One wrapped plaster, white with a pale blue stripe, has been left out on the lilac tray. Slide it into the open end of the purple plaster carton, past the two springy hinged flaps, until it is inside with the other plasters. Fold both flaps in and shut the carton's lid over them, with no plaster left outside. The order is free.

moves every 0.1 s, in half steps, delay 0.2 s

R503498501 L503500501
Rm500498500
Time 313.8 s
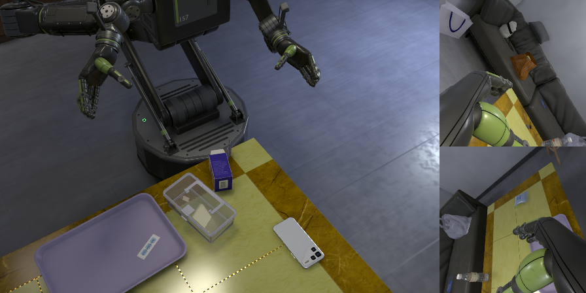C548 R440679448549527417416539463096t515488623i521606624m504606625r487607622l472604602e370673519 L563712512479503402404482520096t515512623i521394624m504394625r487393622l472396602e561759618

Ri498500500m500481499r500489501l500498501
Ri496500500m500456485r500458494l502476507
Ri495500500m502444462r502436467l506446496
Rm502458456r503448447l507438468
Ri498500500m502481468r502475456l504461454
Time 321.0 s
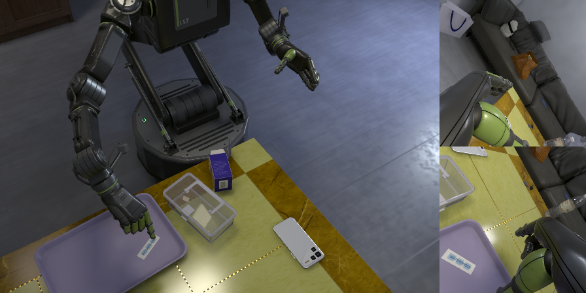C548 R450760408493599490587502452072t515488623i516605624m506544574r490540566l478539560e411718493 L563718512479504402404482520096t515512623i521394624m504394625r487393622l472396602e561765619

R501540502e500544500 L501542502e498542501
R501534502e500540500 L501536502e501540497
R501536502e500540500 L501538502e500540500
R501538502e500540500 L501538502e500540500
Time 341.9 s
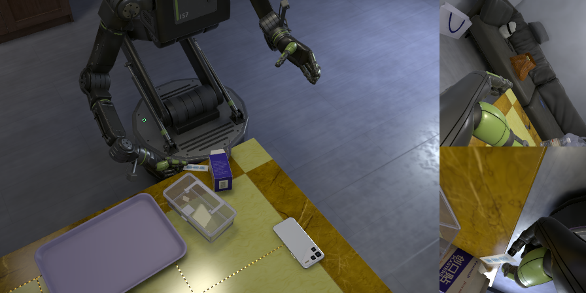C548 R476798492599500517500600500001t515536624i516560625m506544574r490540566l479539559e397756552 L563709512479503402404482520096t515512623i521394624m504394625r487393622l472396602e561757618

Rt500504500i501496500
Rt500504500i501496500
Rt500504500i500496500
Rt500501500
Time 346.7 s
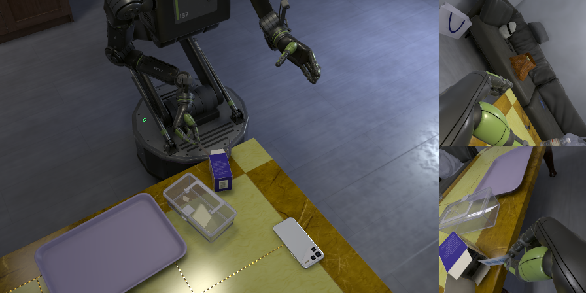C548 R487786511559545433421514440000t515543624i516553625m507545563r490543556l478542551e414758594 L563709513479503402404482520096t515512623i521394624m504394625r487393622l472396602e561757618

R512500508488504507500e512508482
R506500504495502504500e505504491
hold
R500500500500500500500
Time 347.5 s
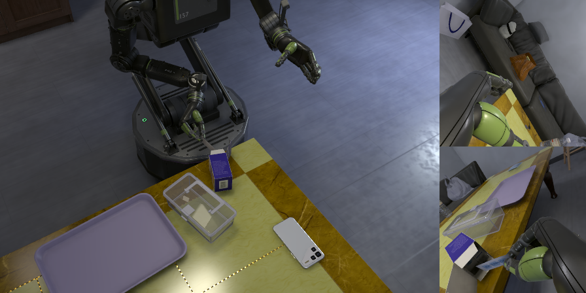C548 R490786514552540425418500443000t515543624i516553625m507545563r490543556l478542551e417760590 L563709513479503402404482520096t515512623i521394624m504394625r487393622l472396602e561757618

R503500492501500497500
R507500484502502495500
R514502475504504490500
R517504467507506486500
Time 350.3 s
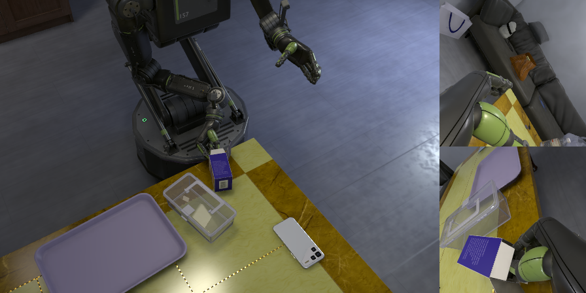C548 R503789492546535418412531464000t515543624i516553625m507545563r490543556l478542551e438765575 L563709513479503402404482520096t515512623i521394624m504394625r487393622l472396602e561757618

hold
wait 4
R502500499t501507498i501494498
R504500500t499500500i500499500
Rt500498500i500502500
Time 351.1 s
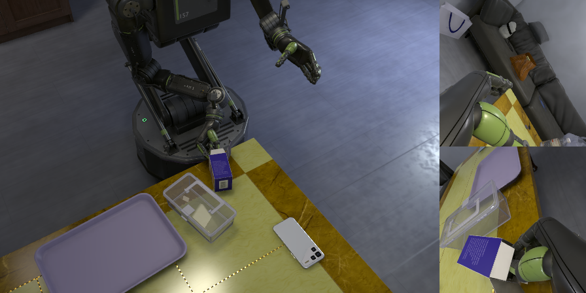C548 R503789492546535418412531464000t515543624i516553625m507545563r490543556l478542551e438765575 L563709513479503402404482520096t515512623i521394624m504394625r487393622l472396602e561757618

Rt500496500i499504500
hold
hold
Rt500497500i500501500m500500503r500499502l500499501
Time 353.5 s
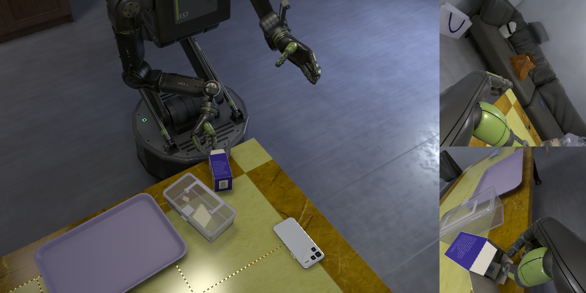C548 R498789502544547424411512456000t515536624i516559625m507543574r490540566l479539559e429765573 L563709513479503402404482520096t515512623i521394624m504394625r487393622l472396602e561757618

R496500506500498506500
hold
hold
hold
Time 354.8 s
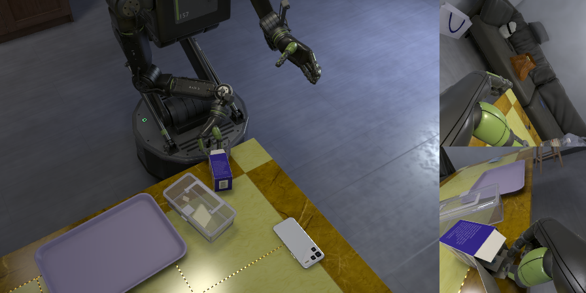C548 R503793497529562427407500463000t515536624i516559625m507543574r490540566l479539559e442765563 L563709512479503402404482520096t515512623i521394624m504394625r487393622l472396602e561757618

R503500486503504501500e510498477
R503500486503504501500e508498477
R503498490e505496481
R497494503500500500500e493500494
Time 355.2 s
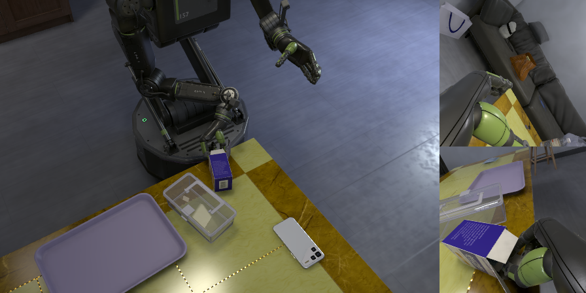C548 R504793494525564427406500467000t515536624i516559625m507543574r490540566l479539559e445764558 L563710512479503402404482520096t515512623i521394624m504394625r487393622l472396602e561757618

R489492522500496500500e479504513
R481490540499492498500e466508533
R476488548497490499500
R476488542498490501500
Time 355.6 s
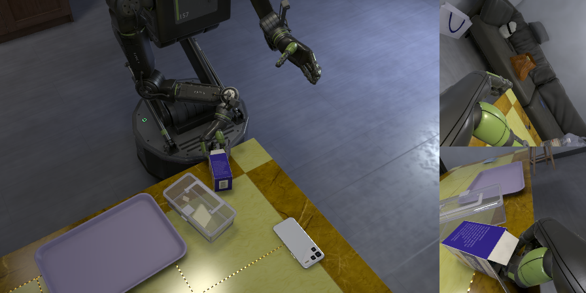C548 R503791496526564428406500466000t515536624i516559625m507543574r490540566l479539559e441765560 L563710512479503402404482520096t515512623i521394624m504394625r487393622l472396602e561757618

R484490530
R491496516500498500500
R498498505499498498500
hold
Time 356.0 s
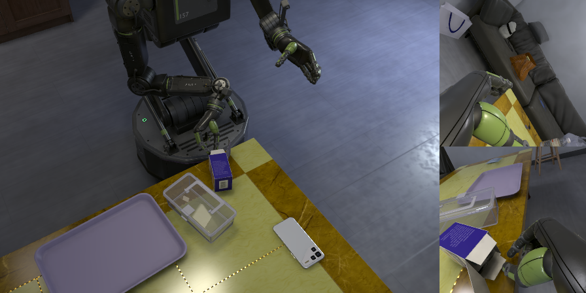C548 R499789503530563429408500461000t515536624i516559625m507543574r490540566l479539559e435765564 L563709513479503402404482520096t515512623i521394624m504394625r487393622l472396602e561757618

R500500500500500500500
R500500500
hold
Lm500501500
Li498500500m500515500r500508501l500501501
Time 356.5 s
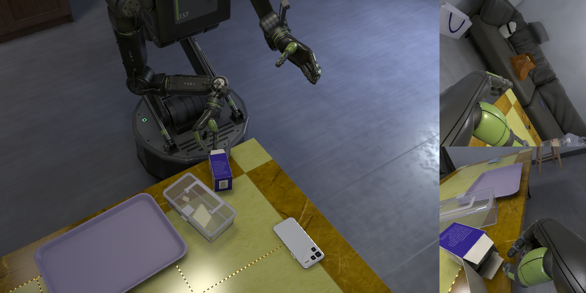C548 R499789504531563429408500460000t515536624i516559625m507543574r490540566l479539559e435766565 L563709513479503402404482520096t515512623i521394624m504394625r487393622l472396602e561757618

Li496500500m500547485r500538496l502520507
Li495500500m501555465r502563471l505552498
Lm502543453r502555450l507563471
Li498500500m502518464r503528451l505542452
hold
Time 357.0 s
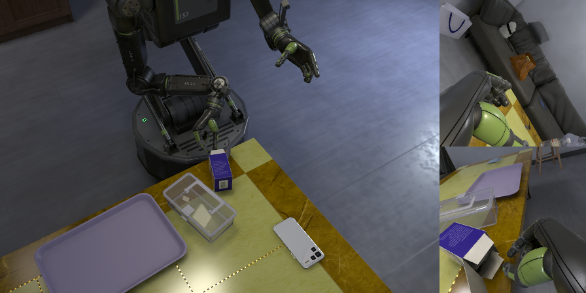C548 R499789504531563429408500460000t515536624i516559625m507543574r490540566l479539559e435766565 L563709512479503402404482520077t515512623i517395624m505446602r488446607l475433607e561757618

Lm501501494l500500482
Lr500499497
R500500500498498501500t500486500i499512500 L497502497501502497500t500489501i500511501l501500498
R500498500495494504500t500484500i499515500 L494508496500506494500r500500499
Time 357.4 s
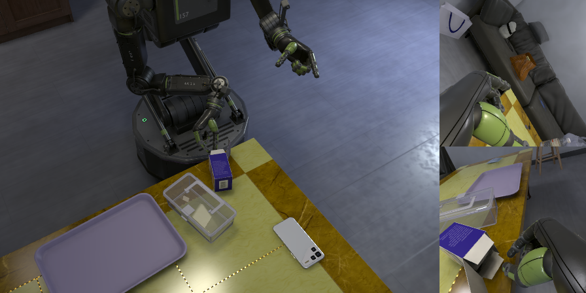C548 R499789504531563429408500460000t515536624i516559625m507543574r490540566l479539559e435766565 L563709513479503402404482520072t515512623i516395624m506456575r490460568l478461561e561757618

R496496500493488509500 L489516494499514487500t500486501i500514501
R494494500488480513500 L481524490501520480500t500488500i500506500
R494494502485474517500 L476530488500524474500t500494500i500506500
R496494501483472517500 L473534487500528474500t500498500i500501500
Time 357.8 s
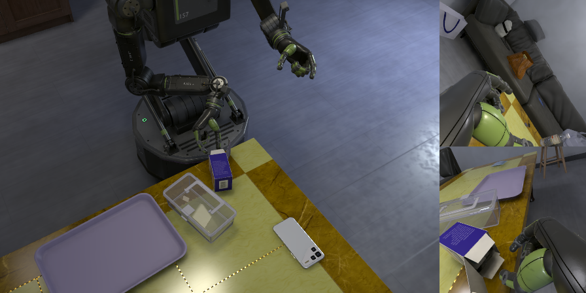C548 R498789504533561428411494454022t515521624i515573625m507543574r490540566l479539559e431766563 L561712512473505404404488526052t515499624i516408625m507456575r490460566l479461560e564755623

R496494501481472518500 L473534487500528474500t500492500i500510500m500500499r500500499l500500499
R494494500481472518500 L473534487500528472500t500499500i500502500m500501500r499500500
R494492500483472517500 L473534485500528472500t500491500i500509500m500500499r500500499l500500499
R494492500483472517500e458490470 L474532484500528472500t500502500i500498500m499500500r500500501l500500501
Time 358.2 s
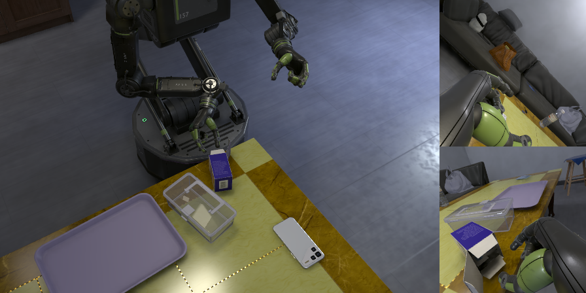C548 R498787505540557428424476439024t515520624i515574625m507543574r490540566l479539559e422765559 L555720509456512411411507545041t515491624i516416625m507456574r490460566l479461560e571751629

R494494500483474517500e459488467 L475532486502528473500
R496494500481474518500 L474532484502528473500m500500501
R497492499481472518500 L474532484500528472500
R495492498483472517500 L473532485500528472500r500500499l500500499
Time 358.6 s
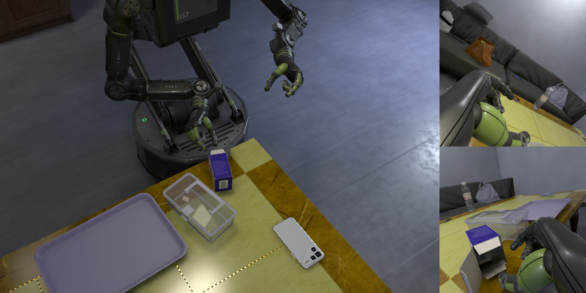C548 R497786505547554430442459430024t515520624i515574625m507543574r490540566l479539559e413762553 L548727506442523422425524562040t515491625i516416625m506456574r490460567l479461560e580743629

R495492498483472517500 L473532485500526474500
R497492497482472520500 L474532484500526472500
R497492497481472518500 L473532485501528471500
R496492495483472517500 L473532487501528471500
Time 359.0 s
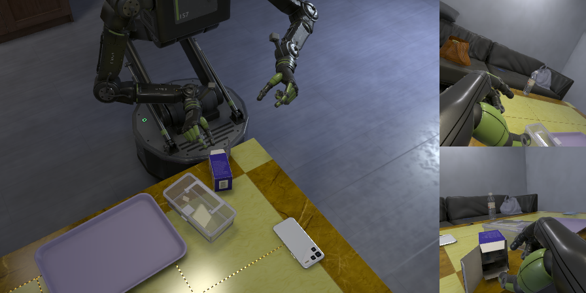C548 R496784505554551433464442426024t515520624i515574625m507543574r490540566l479539559e405758546 L542735503434535434445537575042t515492624i516415625m506456575r490460566l479461559e587735623

R498492494483472517500 L473532485502528473500
R498492494483472517500 L473532485500528474500
R499492496483472517500 L473530485500526472500
R500490494481472518500e475466458 L471530486501526471500
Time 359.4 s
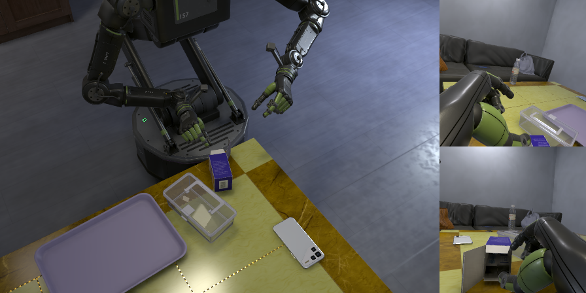C548 R496783505560551439488430430024t515520624i515574625m507543574r490540566l479539559e398752539 L536743501431550448471546584042t515492624i516415625m506456575r490460566l478461559e594724613

R500492494482472520500 L470530484502528473500
R499490492484472519500 L470532484500528474500
R497490493483472517500 L471532486500528472500
R500490494483472517500 L469530487501528471500
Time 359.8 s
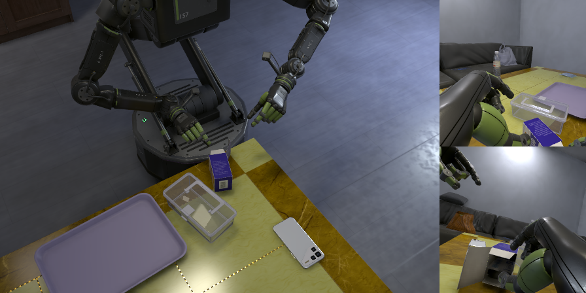C548 R496781504565552445512421440024t515520624i515574625m507543574r490540566l479539559e392745531 L529750498433564463498549587042t515492624i516415625m506456575r490460566l478461559e596713600

R500492494483472517500 L469530487501528471500
R500490494483474517500 L469530487500526472500
R500492494484478515500 L469530487500526472500
R499494496489484511500 L468530485500528472500
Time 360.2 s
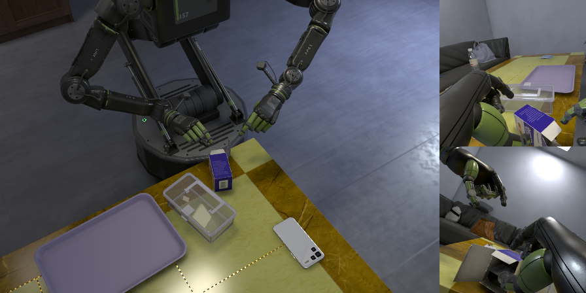C548 R496779502569554452534417455024t515520624i515574625m507543574r490540566l479539559e388737524 L523758495442578476526546585042t515492624i516415625m506456575r490460566l478461559e592703586

R499496498496490506500 L468532485500528472500
R500496500499496503500 L469530487500526474500
R501498502 L473524491502522478500
L483516494500516483500
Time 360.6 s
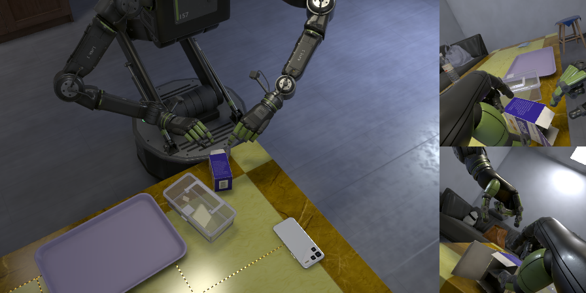C548 R496779502570556456544418464024t515520624i515574625m507543574r490540566l479539559e386734522 L517766492455588486551538577042t515492624i516415625m506456575r490460566l478461559e584696572

L490510497500510489500
hold
hold
hold
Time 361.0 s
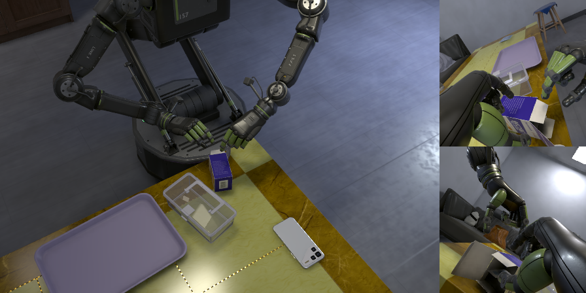C548 R496779502570556456544418464024t515520624i515574625m507543574r490540566l479539559e386734522 L514769491463593491563532571042t515492624i516415625m506456575r490460566l478461559e579693567

hold
hold
R503496503 L498496501
hold
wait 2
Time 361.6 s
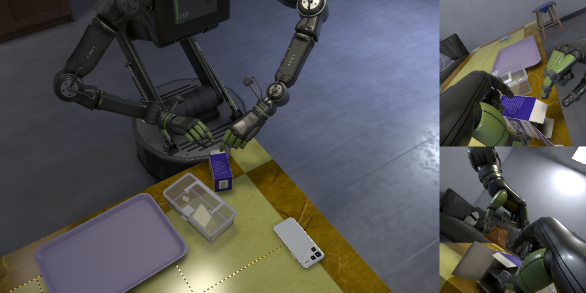C548 R496778502570556456544418464024t515520624i515574625m507543574r490540566l479539559e387734522 L513769491464593491563532571042t515492624i516415625m506456575r490460566l478461559e579693566

L497510499
L493522499502500499500
L490530497e490530496
L494532496502500499500e487530494
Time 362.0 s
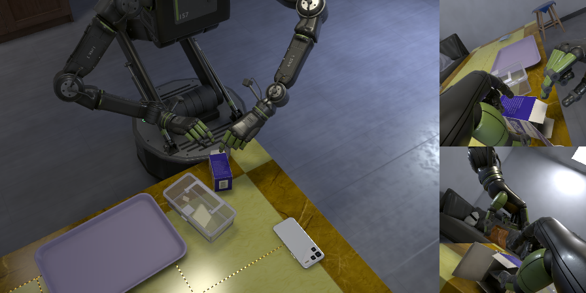C548 R496778502570556456544418464024t515520624i515574625m507543574r490540566l479539559e387734522 L512772491464593492563531571042t515492624i516415625m506456575r490460566l478461559e578695565

L496530500e490528497
L500520500e493520499
L501516502
L501510502
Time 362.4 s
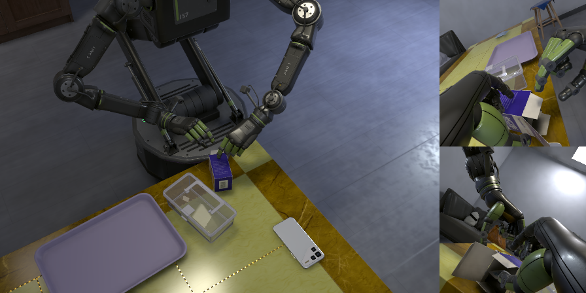C548 R496779502570556456544418464024t515520624i515574625m507543574r490540566l479539559e387734522 L511778490464593493563530571042t515492624i516415625m506456575r490460566l478461559e576701565

L501506502
hold
Li499499500
hold
hold
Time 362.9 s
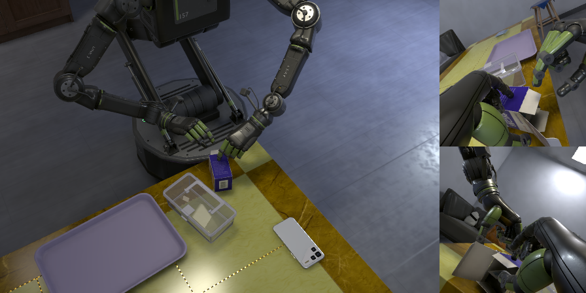C548 R496778502570556456544418464024t515520624i515574625m507543574r490540566l479539559e387734522 L511780490464593492563530571042t515492624i515414625m506456575r490460566l478461559e575702565

L501502502
L501504502
hold
Li500501500
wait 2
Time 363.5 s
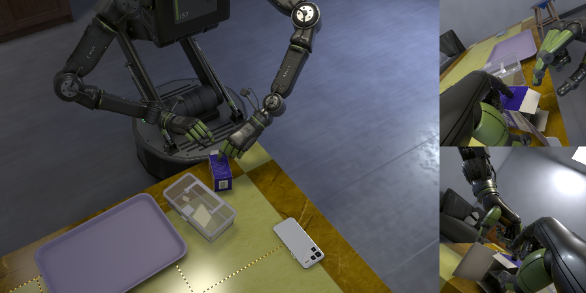C548 R496778502570556456544418464024t515520624i515574625m507543574r490540566l479539559e387734522 L511780490464593492563531571043t515492624i515414625m506456575r490460566l478461559e575703565

L501506502
L501508502
Li500502500
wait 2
R509508494502500499500 L499506503502496499500
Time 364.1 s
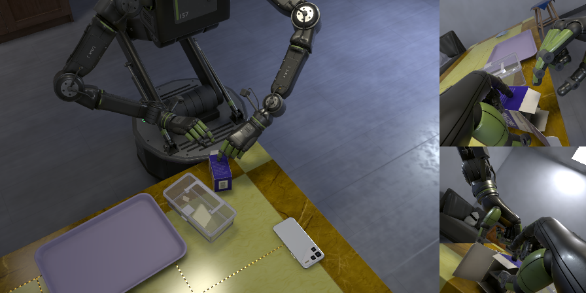C548 R496778502570556456544418464024t515520624i515574625m507543574r490540566l479539559e387734522 L511780490464593492563531571043t515492624i515413625m506456575r490460566l478461559e575703565

R517520489506502498500 L498506505502492499500
R518530486 L498506505504490500500i500503501
R514534488504502500500 L498506505505488502500
R508534493 L498506505505486502500
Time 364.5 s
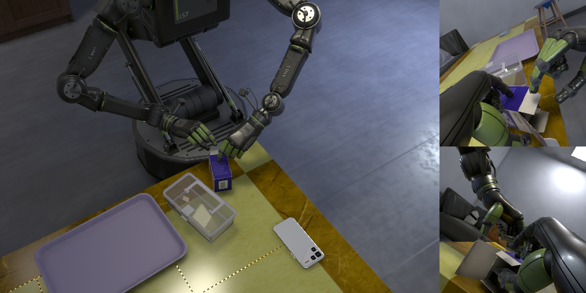C548 R499782500570557457543418462024t515520624i515574625m507543574r490540566l479539559e390737522 L511780490463593490559531574043t515492624i515413625m506456575r490460566l478461559e576703566

R504532494500500500500 L496506506504486500500
R501526493494498500500 L495506504504488500500
R503516490487496501500 L496506506504488500500
R503504490482492503500 L496506506505486502500i500501500
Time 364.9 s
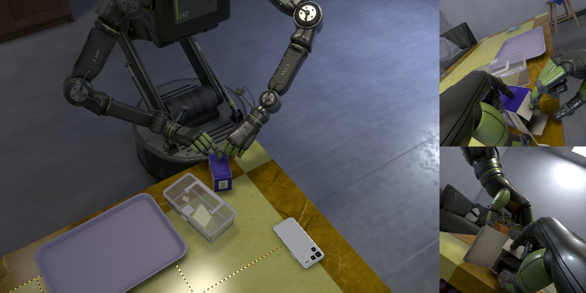C548 R500789499570556456543418463024t515520624i515574625m507543574r490540566l479539559e393740523 L510780491463592488552531580042t515492624i515414626m506456575r490460566l478461559e577703567

R503494492476486505500 L496506506505486502500t500495500i500505500m500500498r500500499l500500499
R503486492472482505500 L498504505504488500500t500493500i500507500m500500497r500500497l501500497
R502486488469482504500 L497504503504492500500i500507500m500500497
R500492489471482497500 L499504503503494501500t501495500i500508500m500500497r500500497
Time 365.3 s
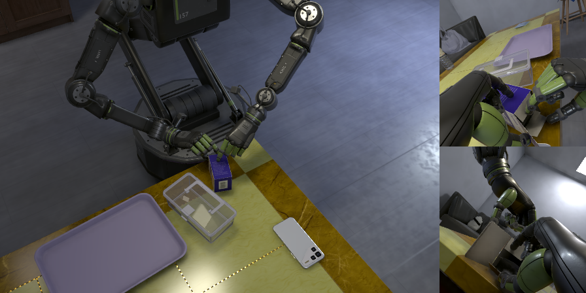C548 R501789496573550454547414481024t515520624i515574625m507543574r490540566l479539559e395739520 L509780491462592486543531585040t515489624i516414626m506456573r490460565l478461558e578704568

R499498492472482490500 L500506504t501498500i500506500m500500497r500500497l500500498
R500500496478486489500 Lt501501500i500504500m500500497
R499500498486492493500 Lt500502500i499503500m500500497r500499499l500499499
R500500500492496497500 Lt500503500m500500499
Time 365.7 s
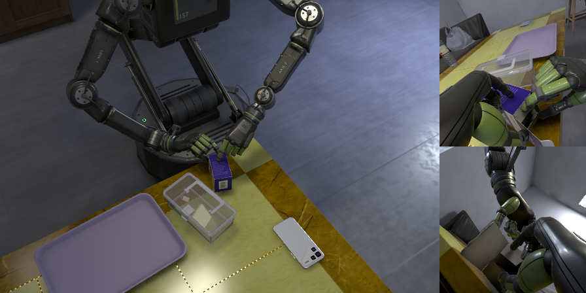C548 R501788495581537454544410504024t515520624i515574625m507543574r490540566l479539559e398739517 L509780491462591485541531586037t515487624i516414626m506456569r490460561l479461555e579705569

Li499502500m500500501r500499501l500499501
Lm500500503r500500502l500500502
Lt501502500i500502500
Lm500500502r500500502
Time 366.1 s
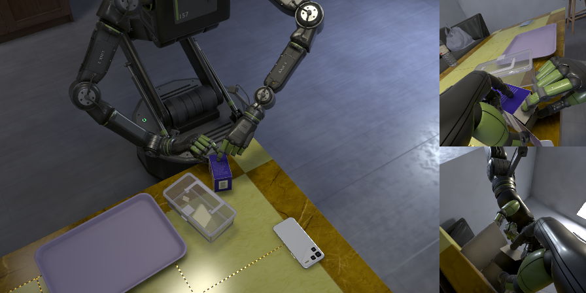C548 R501788495582534455542410508024t515520624i515574625m507543574r490540566l479539559e399739517 L509780491462591485541531586039t515489624i515414626m506456569r490459562l478460556e579705569

R500498500 Li500502500m500500502l501500501
Lt500501500
L497506503501494502500t500502500i500501500m500500503r500500502l500501502
L495506504501486504500i499501500l500500502
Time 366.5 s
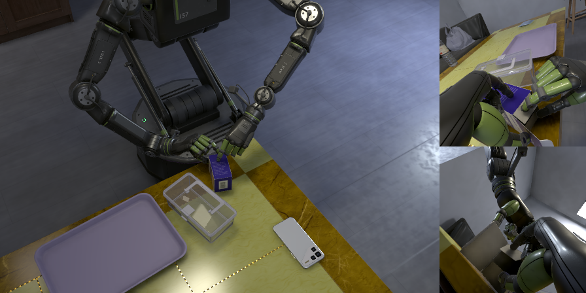C548 R501788494582534455542410508024t515520624i515574625m507543574r490540566l479539559e399739517 L509780491462591485541531586041t515491624i516414626m506456572r490459564l479460557e579705569

L491506506500478504500t500501500r500500502l500500502
L490504506500470506500l500500501
L488504507502466506500
L488504507502464506500
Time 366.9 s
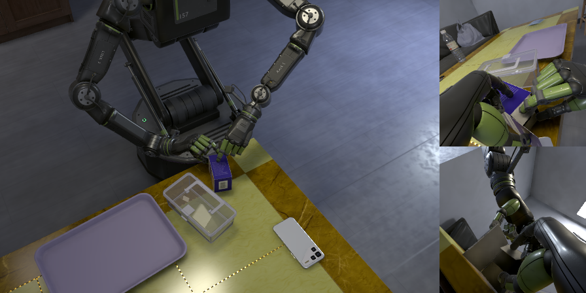C548 R501788494582534455542410508024t515520624i515574625m507543574r490540566l479539559e399739517 L507780492461590479526533591043t515492624i515413625m506456574r490460566l479461560e580711572

L488504507501464504500i499502500
L490504506501468504500e489530504
L493504503503478503500i499504500e488518498
L495504504503486501500e491514499
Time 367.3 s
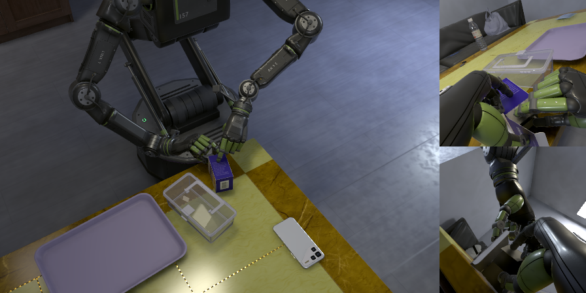C548 R501788495582534455542410508024t515520624i515574625m507543574r490540566l479539559e399739517 L505780492464588470502533594043t514492624i515412625m506456574r490460566l479461560e578718575

Li500505500
Lt503499500
Li500506500
Li500506500
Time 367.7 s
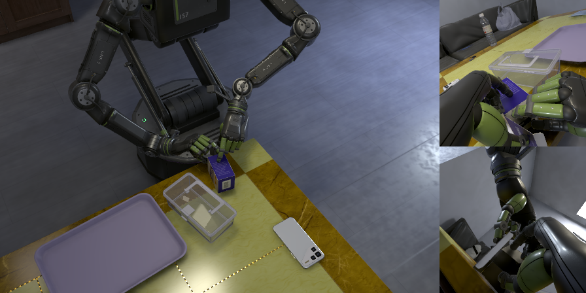C548 R501788494582534455542410508024t515520624i515574625m507543574r490540566l479539559e399739517 L504780492466588468496533594043t514493624i515412625m506456574r490460566l479461560e578720575

Lt503499500
R500500500500498500500 Li500507500
R499500496502494499500i500499500 L499504503
R498502494504490499500 Lt503499500
R494504491504486499500 Lt503499500i499507500
R494504490504486499500i500499500
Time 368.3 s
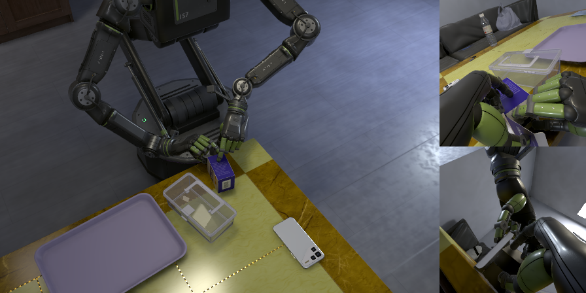C548 R500788494584534457541409509024t515520624i515575625m507543574r490540566l479539559e399739516 L504780492466588468496533594043t515493624i515413625m506456574r490460566l479461560e577720575

R494502491502488499500t500505500i500496500m500500499
R496502495502490499500t501509499i501492499m500500497r500500497l500501498 Li500507500
Rt501507499i501494499l501500497 Lt501499500
Rt500501500i500498500m500500497r500500497
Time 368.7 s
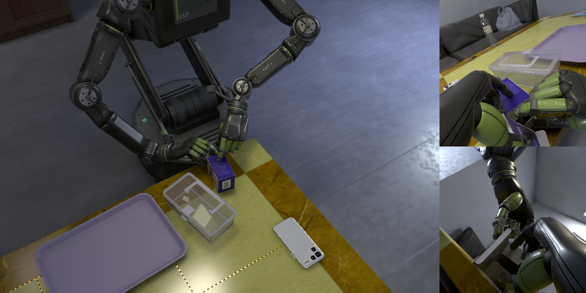C548 R499789493588534466539409511021t515522624i515573625m507543574r490540566l479539559e401737514 L504780492466588467496533594042t517492624i515414625m506456574r490460566l479461560e577720575

Rm500500497r500500497l500500498 Lt500499500
Rt499497501i499502501m500500497r500501498
Rt500497500i500502500l500501499
Rt500497500i500503500m499500500r500501501l500501500 Lt498500500
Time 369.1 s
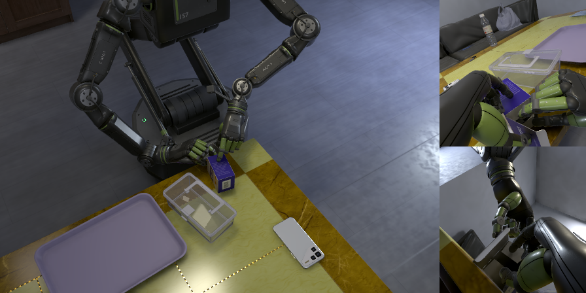C548 R499789493588534468539409511016t515525624i516569625m507543570r490540562l479539556e401737514 L504780492466588467496533594042t517492624i515414625m506456574r490460566l479461560e577720575

Rm500500502l500500501 L500504504503496501500
Ri499502500r500500502l500500502 L497504503502492499500
Rt500499500i499502500m500500502 L493504503504484499500
Rm500500502r500499502 L491504504504474499500i500505501
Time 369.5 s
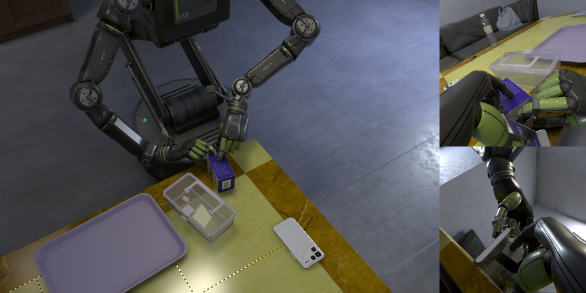C548 R499789493588534468539409511020t515522624i516571625m506543570r490541562l478540556e401737514 L504780492466588467494533594042t515492624i515415625m506456574r490460566l479461560e577721575

Rl501500501 L491504504502474499500
Rt500499500 L493506503503480501500
Rm500500501 L494506502503488501500
hold
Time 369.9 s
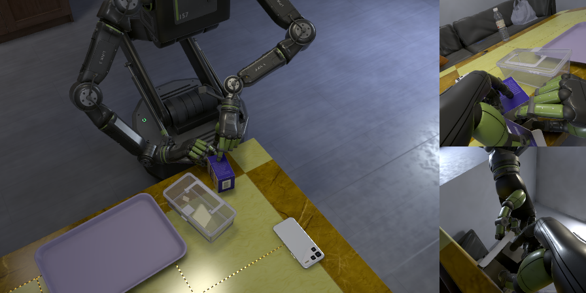C548 R499789493588534468539409511021t515522624i515572625m507543572r490540564l479540558e401737514 L503780492472588462480533592041t515492624i515415626m506456574r490460566l479461560e573725574

hold
Rr500500501
R495498498 Li500504499
R485498495 Lt502500500
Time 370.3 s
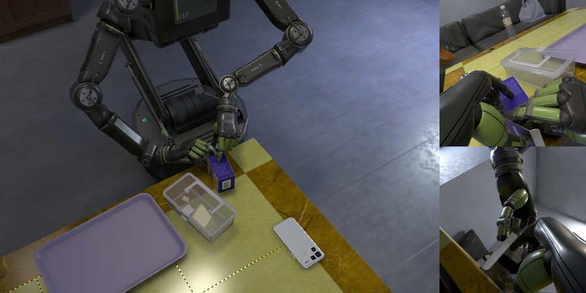C548 R499789493588534468539409511021t515521624i515572625m507543573r490540564l479540558e401737514 L502780492474588461476533591042t514492624i515415626m506456574r490460566l479461560e572726574

R476500494499502503500
R473500496498504505500i500501500
R469498497496506512500t500499500m500500502r500500501l500500501
R467496498495508519500i500501500
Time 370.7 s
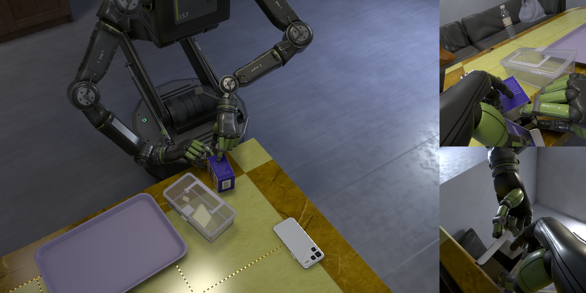C548 R494789492587535466541409511022t515521624i515573625m507543573r490540565l479540558e398735514 L502780492474588461476533591042t515493624i515415625m506456574r490460566l479461560e572726574

R465496499492510523500 Li499504500
R468498500494510522500l500499501
R475498501496508517500
R483498500496504512500 Lt501499501
